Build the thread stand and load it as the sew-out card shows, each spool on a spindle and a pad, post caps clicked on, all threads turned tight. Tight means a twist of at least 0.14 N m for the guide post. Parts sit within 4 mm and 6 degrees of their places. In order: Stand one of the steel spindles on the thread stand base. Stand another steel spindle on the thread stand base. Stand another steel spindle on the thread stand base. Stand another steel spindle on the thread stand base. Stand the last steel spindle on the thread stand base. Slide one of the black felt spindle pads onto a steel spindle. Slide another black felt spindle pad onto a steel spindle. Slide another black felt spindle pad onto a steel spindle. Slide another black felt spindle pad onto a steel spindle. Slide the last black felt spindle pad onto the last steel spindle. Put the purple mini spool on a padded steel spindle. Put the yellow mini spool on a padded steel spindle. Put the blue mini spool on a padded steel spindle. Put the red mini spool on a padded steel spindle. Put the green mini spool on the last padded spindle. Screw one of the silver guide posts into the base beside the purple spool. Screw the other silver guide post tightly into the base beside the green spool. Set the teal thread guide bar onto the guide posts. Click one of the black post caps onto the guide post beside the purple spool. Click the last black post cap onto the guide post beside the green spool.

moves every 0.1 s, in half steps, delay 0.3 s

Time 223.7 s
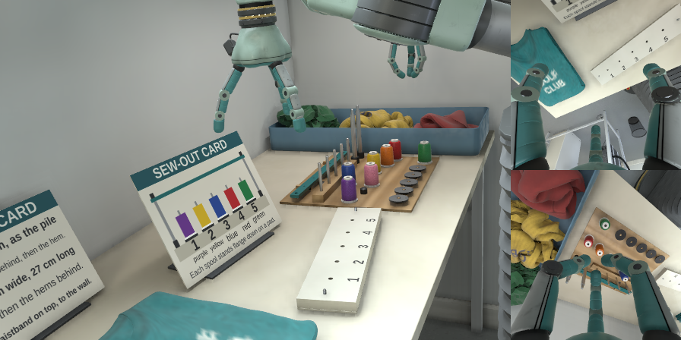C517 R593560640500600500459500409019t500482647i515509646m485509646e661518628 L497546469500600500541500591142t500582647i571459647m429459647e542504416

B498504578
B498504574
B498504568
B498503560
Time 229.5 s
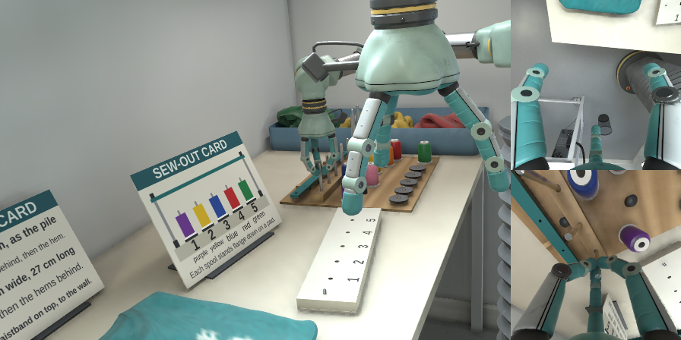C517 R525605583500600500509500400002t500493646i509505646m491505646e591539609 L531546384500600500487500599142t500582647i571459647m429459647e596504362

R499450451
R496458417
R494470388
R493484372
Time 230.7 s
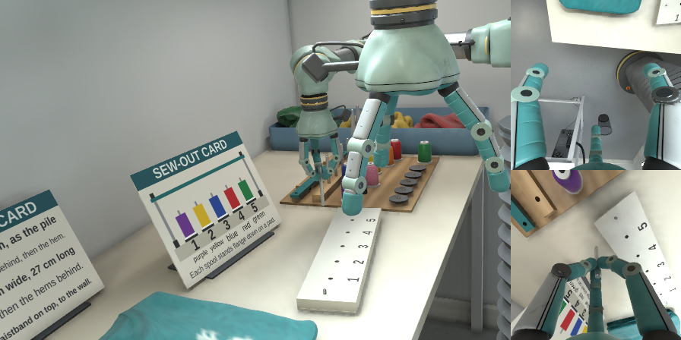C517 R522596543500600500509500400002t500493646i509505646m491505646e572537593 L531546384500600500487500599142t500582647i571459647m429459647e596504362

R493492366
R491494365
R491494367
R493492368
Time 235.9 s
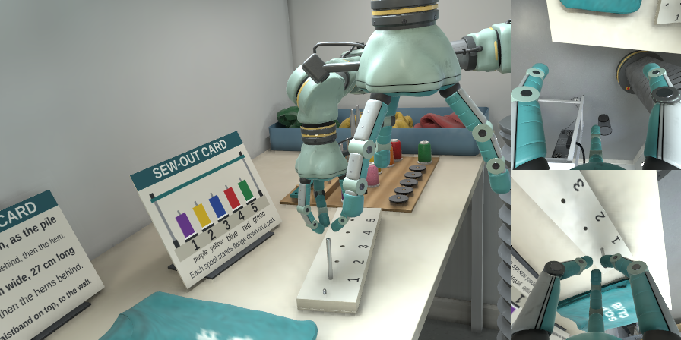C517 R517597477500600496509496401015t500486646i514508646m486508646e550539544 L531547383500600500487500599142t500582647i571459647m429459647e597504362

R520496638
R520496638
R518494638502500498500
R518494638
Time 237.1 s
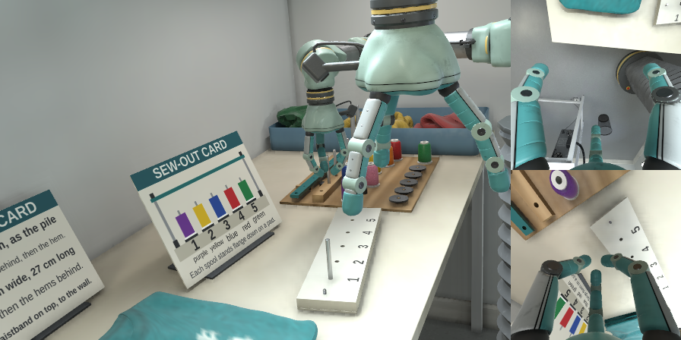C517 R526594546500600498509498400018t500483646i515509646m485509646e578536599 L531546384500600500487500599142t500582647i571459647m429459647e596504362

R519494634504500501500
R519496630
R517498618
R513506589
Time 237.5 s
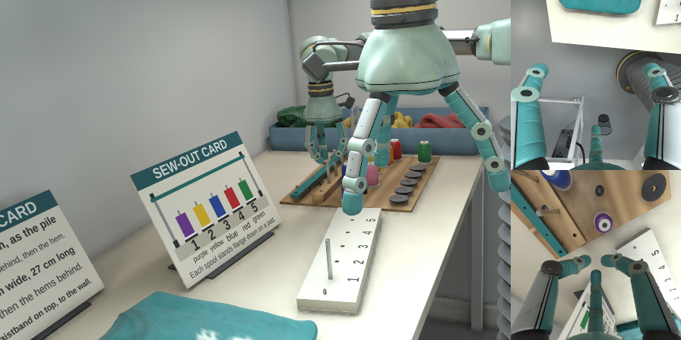C517 R529593573500600498509498400018t500483646i515509646m485509646e590535609 L531546384500600500487500599142t500582647i571459647m429459647e596504362

R510510558
R506510529
hold
hold
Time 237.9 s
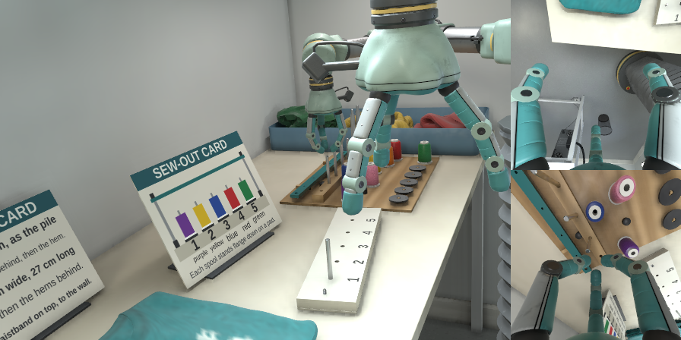C517 R531593594500600499509499400018t500483646i515509646m485509646e599535614 L531546384500600500487500599142t500582647i571459647m429459647e596504362

hold
hold
hold
R503496496
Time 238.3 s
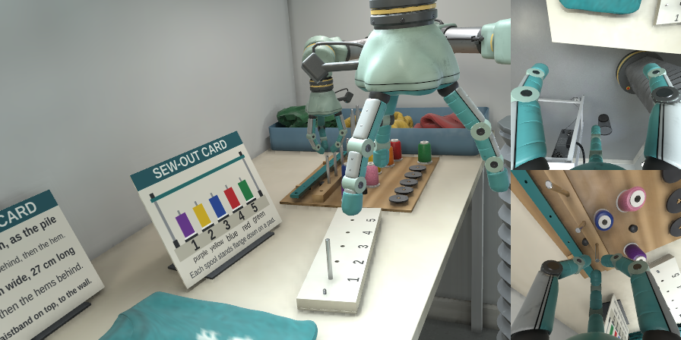C517 R532595597500600500509500400018t500483646i515509646m485509646e601535615 L531546384500600500487500599142t500582647i571459647m429459647e596504362

R503496494
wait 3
R500508498
R500520498
R500536498
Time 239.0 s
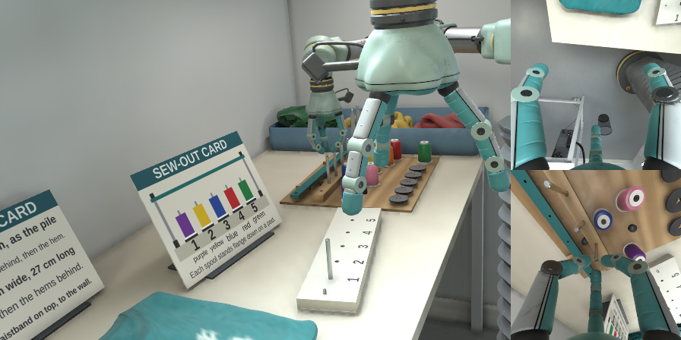C517 R532595597500600500509500400018t500483646i515509646m485509646e601535615 L531546384500600500487500599142t500582647i571459647m429459647e596504362

R503542496
R503540496
R502532498
R502518498
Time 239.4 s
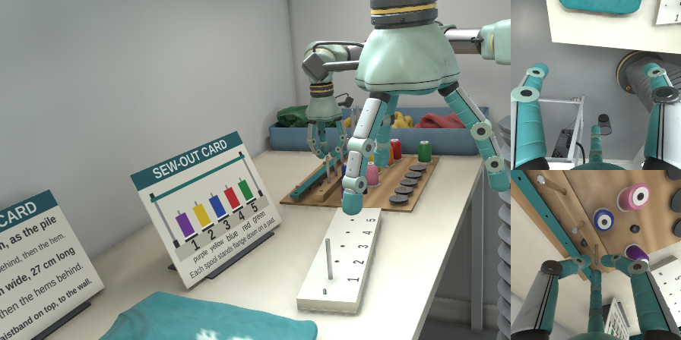C517 R531599597500600500509500400018t500483646i515509646m485509646e600536615 L531546384500600500487500599142t500582647i571459647m429459647e596504362

hold
R502500498
hold
hold
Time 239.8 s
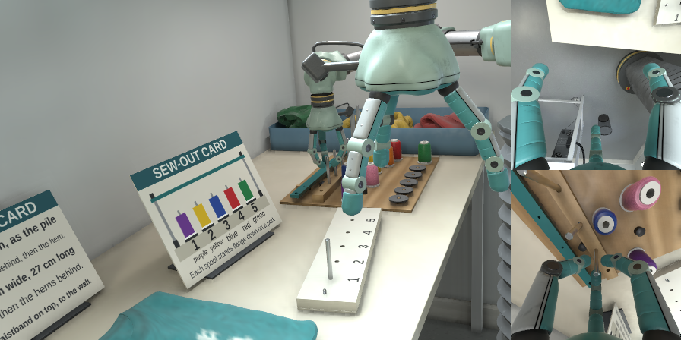C517 R531605597500600500509500400018t500483646i515509646m485509646e600538615 L531546384500600500487500599142t500582647i571459647m429459647e596504362

Rt500504500i497498500m504498500
hold
Rt500504500m504498500
Rt500504500i497498500m504497500
Rt500504500i497498500m504497500
Rt500504500i497498500m504497500
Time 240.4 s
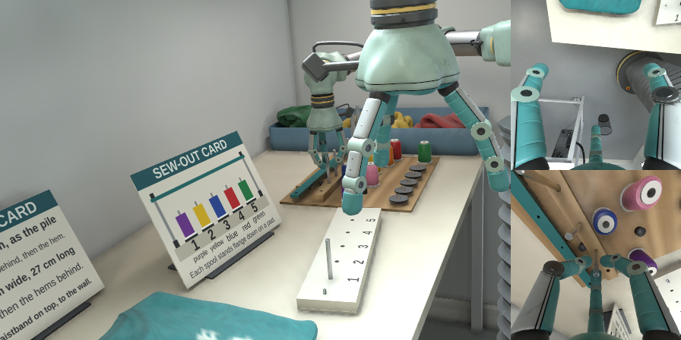C517 R531605597500600500509500400013t500486646i513508646m488508646e600538615 L531546384500600500487500599142t500582647i571459647m429459647e596504362

Rt500505500i496498500m505497500
Rt500502499i497499499m503498498
Rt500504497i493496496m507496495
Rt500507496i490494494m510494493
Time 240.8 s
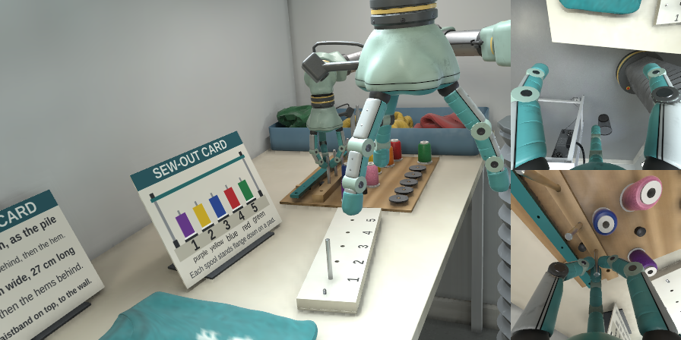C517 R531605597500600500509500400006t500490647i511506646m491505647e600538615 L531546384500600500487500599142t500582647i571459647m429459647e596504362

Rt500507496i491495494
R502498498m509496495
hold
hold
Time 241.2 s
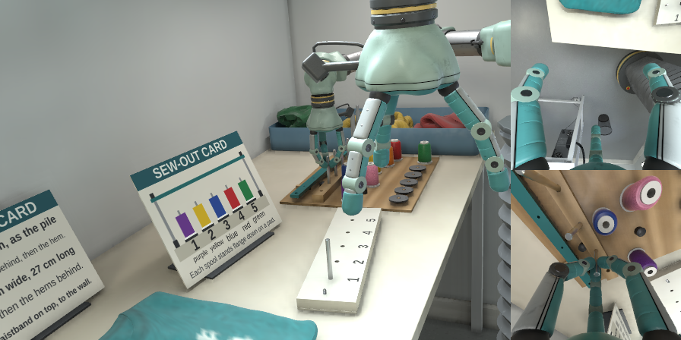C517 R531605597500600500509500400003t500491646i510505646m492504646e600538615 L531546384500600500487500599142t500582647i571459647m429459647e596504362

R502486498t500506497
R502470498
R501456482
R497450453
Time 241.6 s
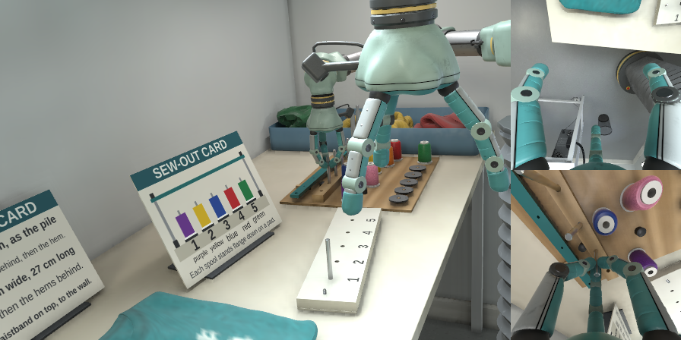C517 R531605597500600500509500400003t500491646i510506646m492504646e600538615 L531546384500600500487500599142t500582647i571459647m429459647e596504362

R494458418
R492470390
R492484376e442496467
R491490367e433498458
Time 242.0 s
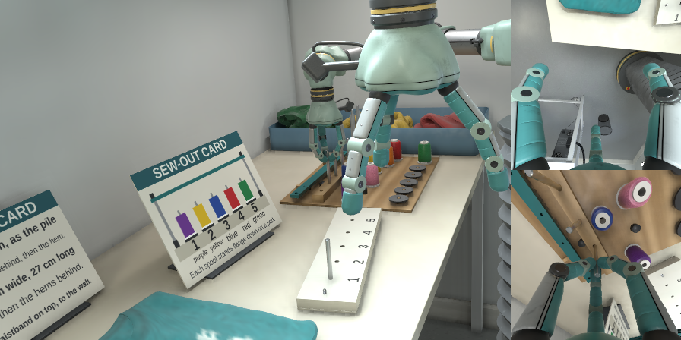C517 R531600594500600500509500400003t500491646i510506646m492504646e600537614 L531546384500600500487500599142t500582647i571459647m429459647e596504362

R491492367e428500451
R491492367e425504445
R491492367e426504441
R491494367e423506432
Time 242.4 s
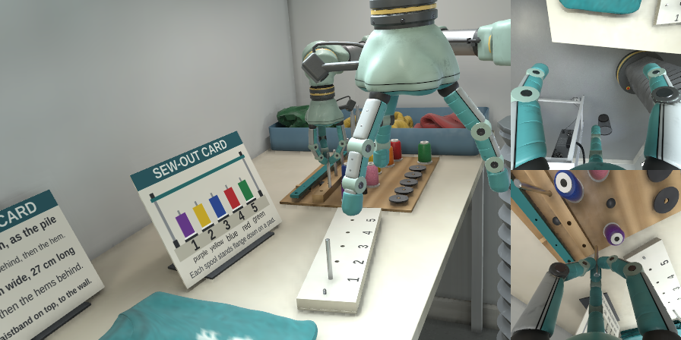C517 R529597575500600500509500400003t500491646i510506646m492504646e591536610 L531546384500600500487500599142t500582647i571459647m429459647e596504362

R491494367e422502426
R489492367e423504418
R489492367
R491492367
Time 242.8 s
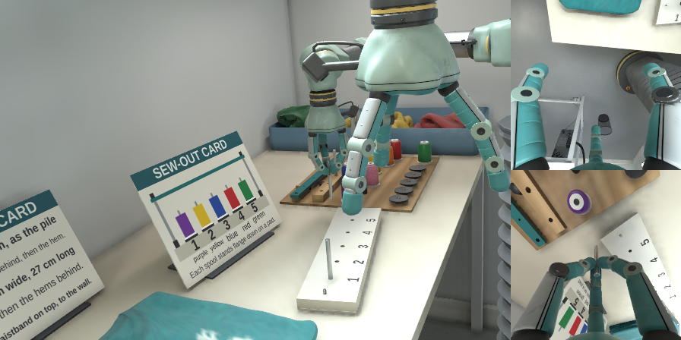C517 R527596552500600500509500400003t500491646i510506646m492504646e579537600 L531546384500600500487500599142t500582647i571459647m429459647e596504362

R491492367
R491492367
R491492367
R491494369
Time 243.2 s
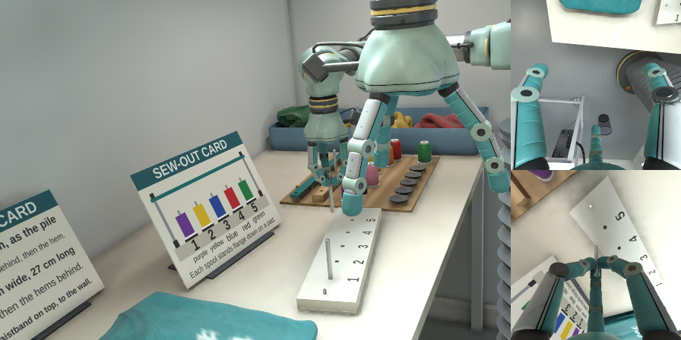C517 R525595529500600500509500400003t500491646i510506646m492504646e567537587 L531546383500600500487500599142t500582647i571459647m429459647e596505362

R492494374
R491496381
R494500402
R496508431
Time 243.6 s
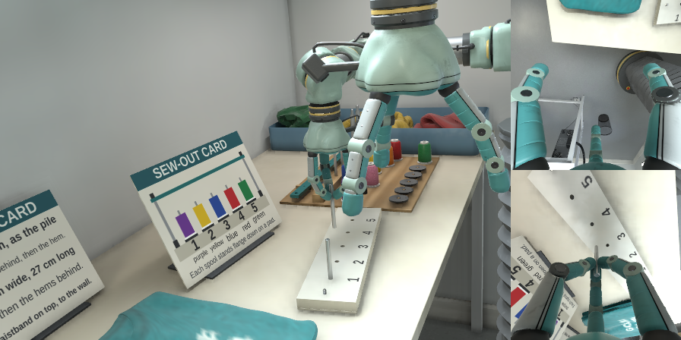C517 R523594506500600500509500400003t500491646i510506646m492504646e557537569 L531546383500600500487500599142t500582647i571459647m429459647e597505362

R500512462
hold
hold
hold
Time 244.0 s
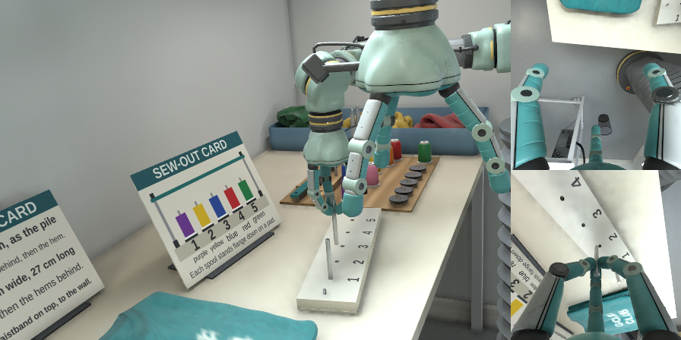C517 R522594488500600500509500400003t500491646i510506646m492504646e552538553 L531547383500600500487500599142t500582647i571459647m429459647e597505362

hold
hold
hold
hold
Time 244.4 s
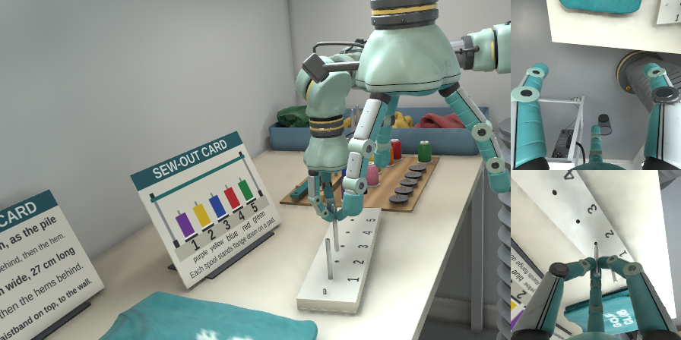C517 R522596486500600500509500400003t500491646i510506646m492504646e551539551 L531546383500600500487500599142t500582647i571459647m429459647e597505362

R501498504
hold
Ri492494495m510497494
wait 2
R502510502
R500522502i491495495m508496495
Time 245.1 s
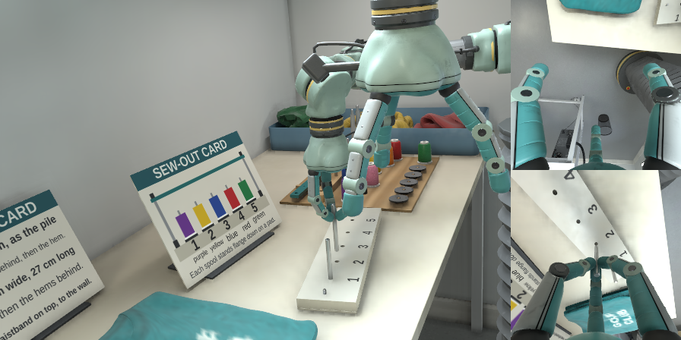C517 R522596487500600500509500400003t500491646i510505646m493504646e551539551 L531546383500600500487500599142t500582647i571459647m429459647e597505362

R500526502
R500520502t500505498i492497496m506496497
R502514502t500503498i493498497m505497498
R504512503
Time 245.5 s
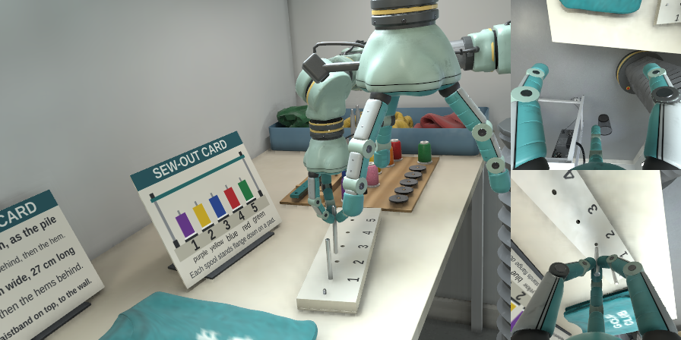C517 R522597487500600500509500400003t500491646i511505646m494505646e551540551 L531546383500600500487500599142t500582647i571459647m429459647e597505362

R504514503m505496497
R502516502
R502518502
R502516500
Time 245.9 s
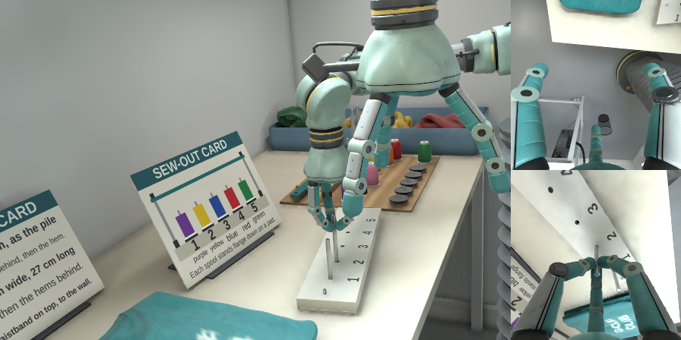C517 R521601487500600500509500400004t500491646i510505646m493505646e551542551 L531546383500600500487500599142t500582647i571459647m429459647e597505362

R502512500
R502508500
hold
hold
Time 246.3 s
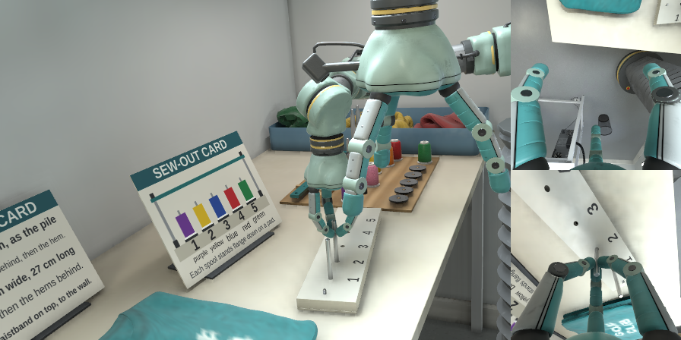C517 R521605487500600500509500400004t500490646i510505646m493505646e552544551 L531546383500600500487500599142t500582647i571459647m429459647e597505362

hold
R502496502i495498497m504497497
R502492502t500501499i498499499m501499499
R502476502t500499500i501500500m499500500
R503458507t500498500i502501500m498501500
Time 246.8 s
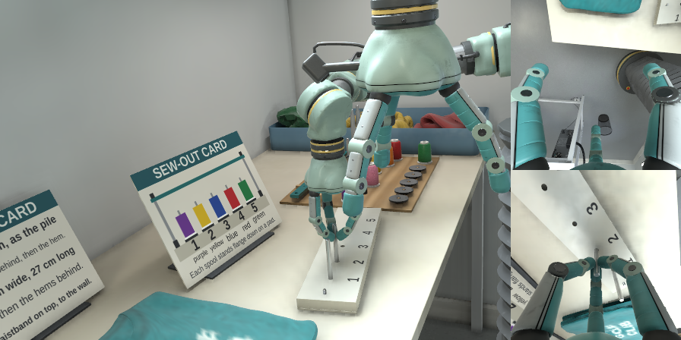C517 R521606487500600500509500400004t500490646i510505646m493505646e552545551 L531546383500600500487500599142t500582647i571459647m429459647e597505362

R506442525t500497500i503502500m497502500
R511438552t500496500i504502500m496502500
R513452589t500495500i503502500m495503500
R517472616
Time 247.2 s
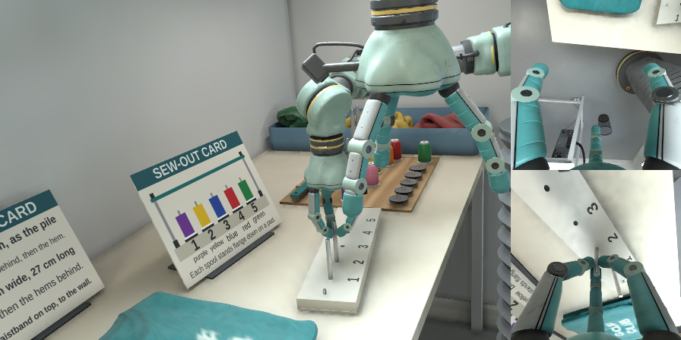C517 R521603487500600500509500400007t500489646i512506646m491505646e551543551 L531547383500600500487500599142t500582647i571459647m429459647e597505362

R519488632
R522494639t500499501
R522496639i500501501
R522496637
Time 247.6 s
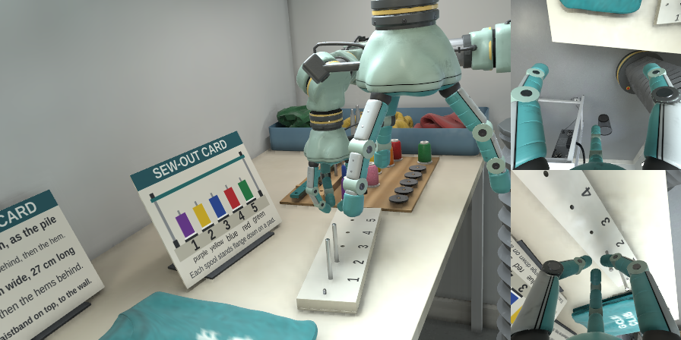C517 R523595499499600500509500400016t500484646i515508646m487508646e554538563 L531546383500600500487500599142t500582647i571459647m429459647e597505362

R520496636
R520496636
R520494636
R522494637
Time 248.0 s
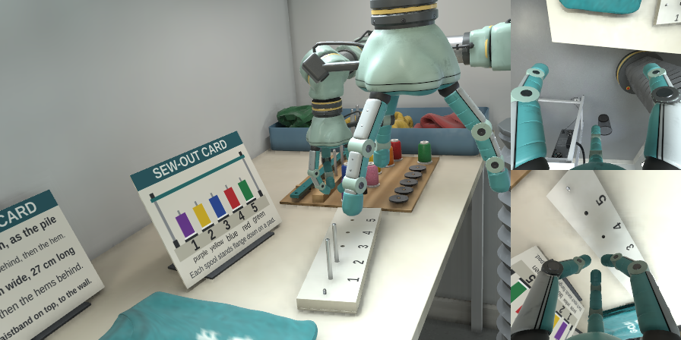C517 R526594522499600500509500400018t500483647i515509647m486508646e564537582 L531546383500600500487500599142t500582647i571459647m429459647e597505362

R522494637
R520496636
R521496634
R521496634
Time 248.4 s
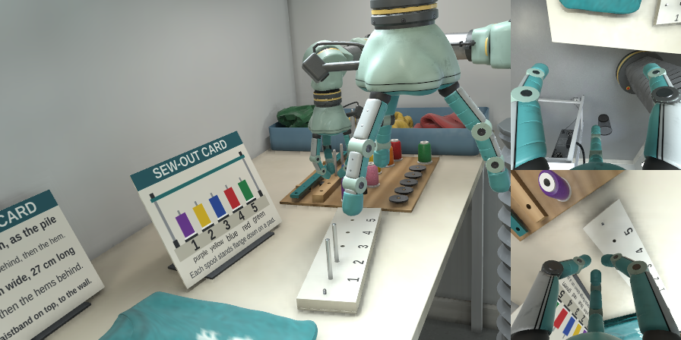C517 R529594546499600500509500400018t500483647i515509647m485508646e577536598 L531546383500600500487500599142t500582647i571459647m429459647e597505362

R521496634
R521494634
R520494636
R523494635e553492526
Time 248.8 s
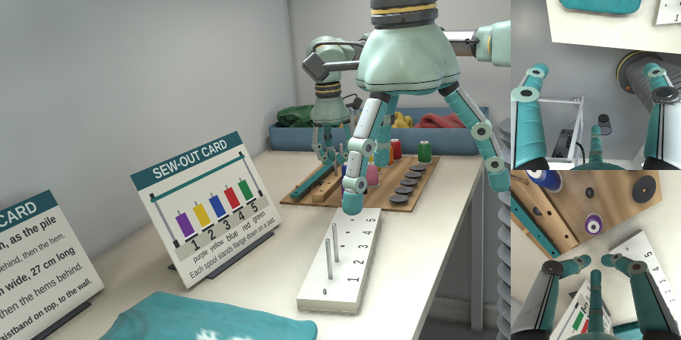C517 R533594569500600499509499400018t500483647i515509647m485508646e591536610 L531546384500600500487500599142t500582647i571459647m429459647e596505362

R522496628
R519498616
R515506589
R510512558
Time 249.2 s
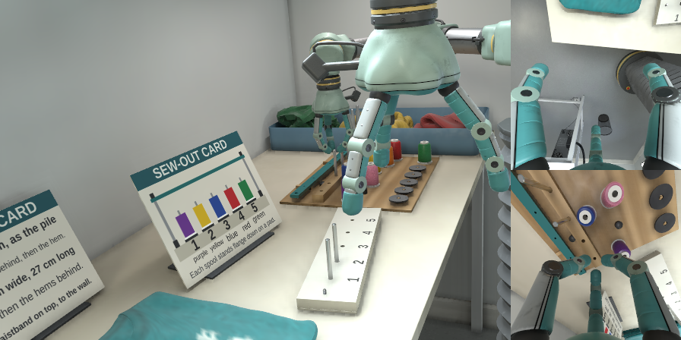C517 R536593592500600499509499400018t500483647i515509647m485508646e603535616 L531546384500600500487500599142t500582647i571459647m429459647e596505362

R506510527
hold
hold
hold
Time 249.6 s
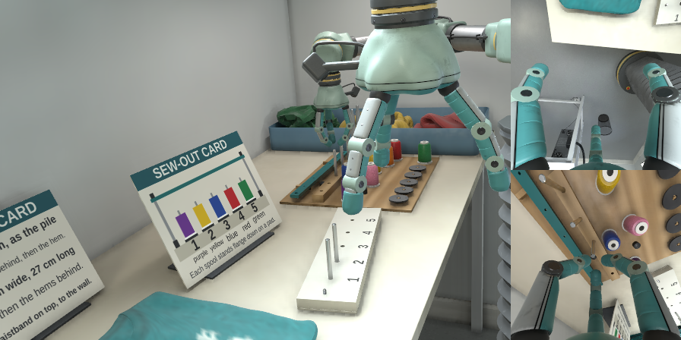C517 R538594609500600499509499400018t500483647i515509647m485508646e609535619 L531546384500600500487500599142t500582647i571459647m429459647e596504362

hold
R502496498
R503496496
R501494494
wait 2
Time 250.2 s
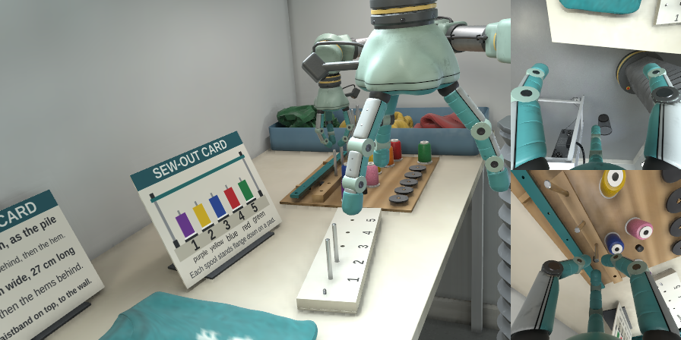C517 R538595611500600500509500400018t500483647i515509647m485508646e609535619 L531546384500600500487500599142t500582647i571459647m429459647e596504362

R502496498
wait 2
R502508498
R502522498
R502536498
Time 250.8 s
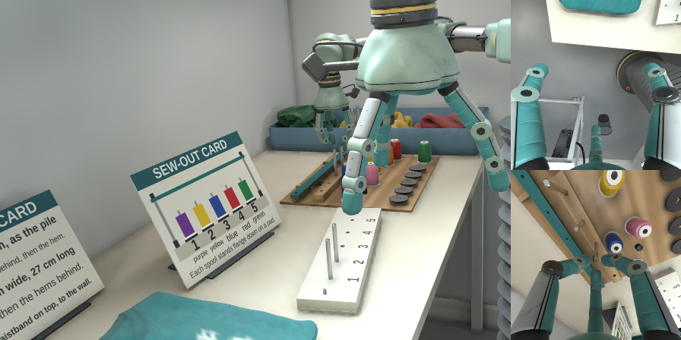C517 R538595610500600500509500400018t500483647i515509647m485508646e609535619 L531546384500600500487500599142t500582647i571459647m429459647e596504362

R502542498
R502540498
R502532498
R502518498
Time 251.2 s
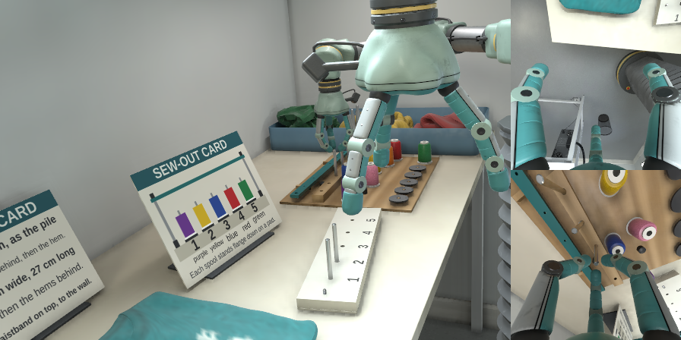C517 R538599610500600500509500400018t500483647i515509647m485508646e609536619 L531546384500600500487500599142t500582647i571459647m429459647e596504362

R502506498
hold
hold
Rt500505500i496497500m503498501
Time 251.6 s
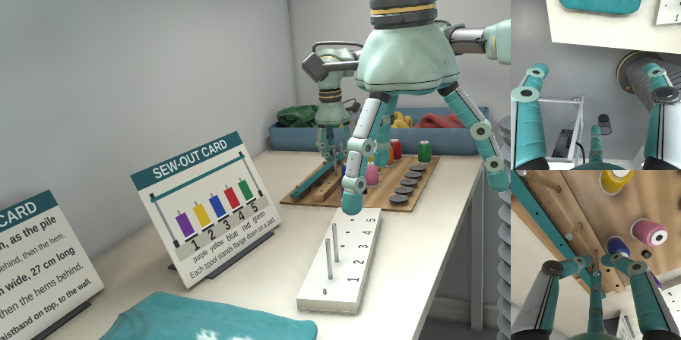C517 R538605610500600500509500400018t500483647i515509647m485508646e608537618 L531546384500600500487500599142t500582647i571459647m429459647e596504362

Rt500506500i495497500
Rt500506500i495497500m504498500
Rt500506499i494497499m505497499
Rt500506500i495497500m505497500
Rt500505500i495497500m505497500
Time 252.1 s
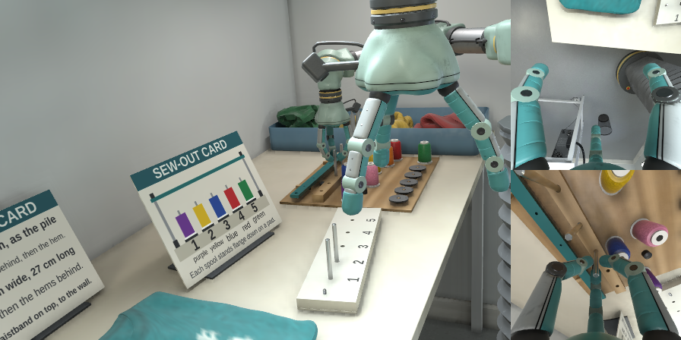C517 R538605610500600500509500400011t500488647i512507647m488507647e608537618 L531546384500600500487500599142t500582647i571459647m429459647e596504362

R502498498t500502498i496497497m504498497
Rt500505496i491495494m508495494
Rt500507494i489494492m510494492
Rt500507496i490495494m510495494
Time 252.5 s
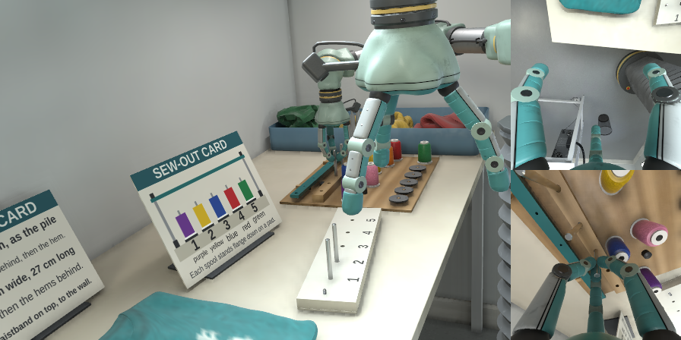C517 R538605610500600500509500400004t500491648i509505648m490506648e608537618 L531546384500600500487500599142t500582647i571459647m429459647e596504362

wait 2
R502492498
R502478498
R501464494
R494452469
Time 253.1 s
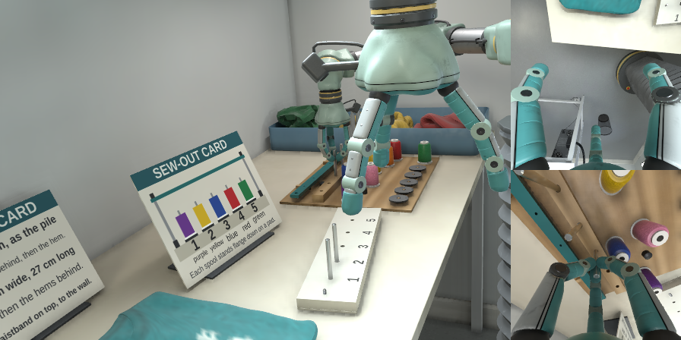C517 R538605610500600500509500400003t500491646i508504646m490505646e608537618 L531546384500600500487500599142t500582647i571459647m429459647e596504362

R489452440
R479464406
R474478387
R470488374
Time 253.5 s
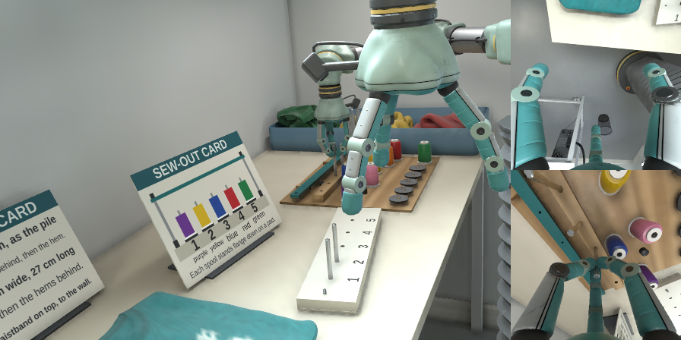C517 R538601609500600500509500400003t500491646i508504646m490505646e608536618 L531546384500600500487500599142t500582647i571459647m429459647e596504362

R471492370e425496463
R473492371
R476492371
R479492370
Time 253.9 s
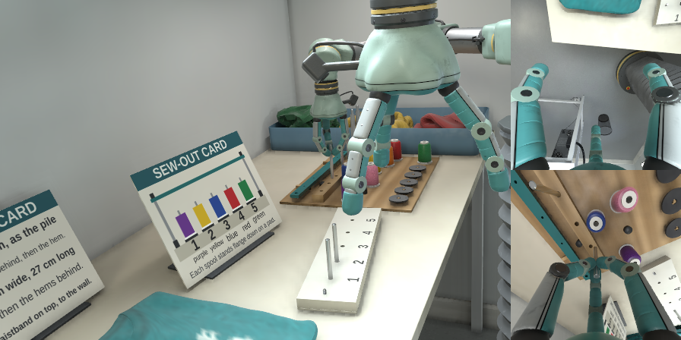C517 R534597595500600500509500400003t500491646i508504646m490505646e601536615 L531546384500600500487500599142t500582647i571459647m429459647e596504362

R483494368
R485492368
R489494369
R493492370
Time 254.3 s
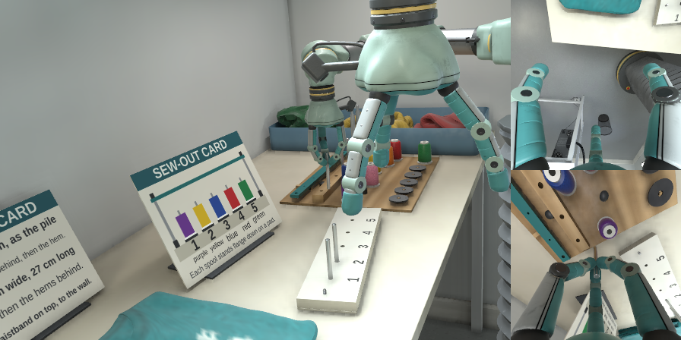C517 R529596570500600500509500400003t500491646i508504646m490505646e589536608 L531546384500600500487500599142t500582647i571459647m429459647e596504362

R497492368
R499492368
R503494369
R505494369
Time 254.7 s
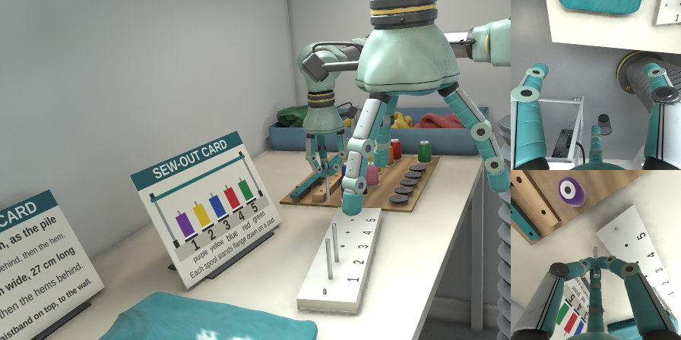C517 R526595547500600500509500400003t500491646i508504646m490505646e576537598 L531546384500600500487500599142t500582647i571459647m429459647e596504362

R507494370e439500404
R506494376
R506496388
R504504418
